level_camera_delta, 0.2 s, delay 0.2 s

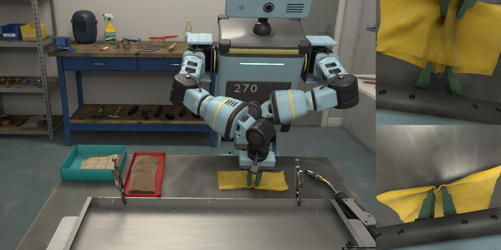R 225 643 1121, 0 97 24, -100 -1 3, 16. L 231 644 1229, 0 98 -19, -100 1 6, 27. Base. Camera 659, 0 36 93, 100 -1 0

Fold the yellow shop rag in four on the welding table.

R500502499500500500499 L501503501500500500488 B500500500
